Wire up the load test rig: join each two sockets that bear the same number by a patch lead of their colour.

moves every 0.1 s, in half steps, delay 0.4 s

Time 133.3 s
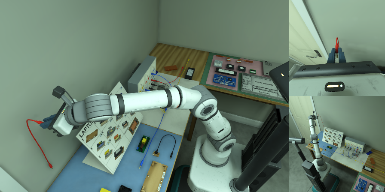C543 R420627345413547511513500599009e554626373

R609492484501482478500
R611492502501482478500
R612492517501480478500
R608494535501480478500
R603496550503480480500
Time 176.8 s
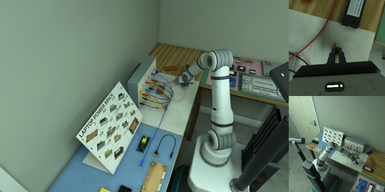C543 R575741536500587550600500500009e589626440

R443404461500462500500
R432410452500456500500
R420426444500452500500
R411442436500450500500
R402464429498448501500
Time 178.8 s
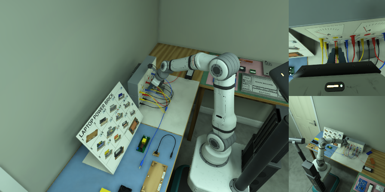C543 R506713490454587519538500592009e583616414

hold
R498500501502498499500
R494498502503496501500
R492498503
R491500503
R491500503
R491500503
R491498503
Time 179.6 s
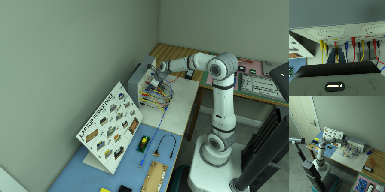C543 R505713490453586519537499593009e582617415

R489498504
R492500503
hold
hold
R489500504
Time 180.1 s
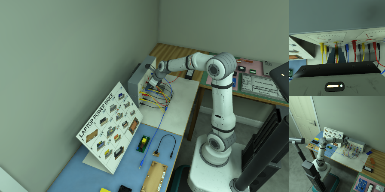C543 R502713491453586519537499593009e581617416

R479498507
R476500511
R477500508
R477500508
hold
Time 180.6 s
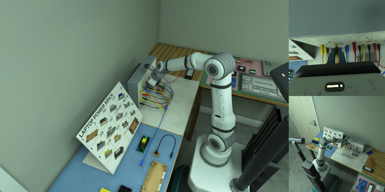C543 R500713492454587519537499593009e579618417

R492498503
R498498501
R500498500
hold
hold
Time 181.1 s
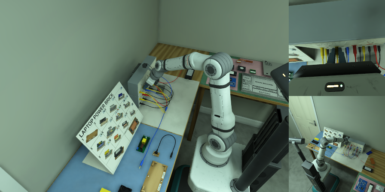C543 R499713492454587518537500593009e578619418

R500498500501500502510
hold
hold
hold
R504492499
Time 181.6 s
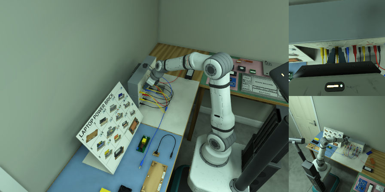C543 R499713492453586519537499593009e579618418

R513478495
R531462504500506500500
R552452522500514500503
R567458550500524500500
R574480582500536500500
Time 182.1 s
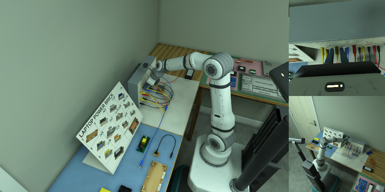C543 R500711492453586519537499593019e580618416

R574500601499542498500
R575506607499544498500
R576502606502546499500
R578502606502546499500
R576506606500546500500
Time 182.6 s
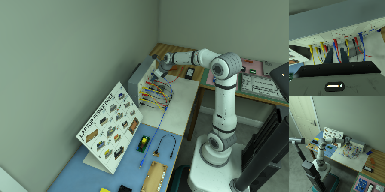C543 R515703505458586528556500583022e585616414

R576512606500544500500
R576520605502544499500
R575528603502546499500
R574534601500546500500
R574538601500544500500
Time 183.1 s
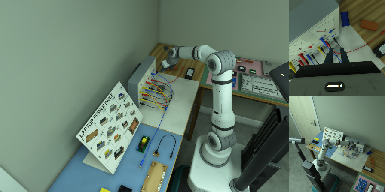C543 R535704533473586542584500554022e585620426

R574540601502544499500
R574540599502546499500
R574538599502546499500
R574538601502544499500
R571540596500542500500
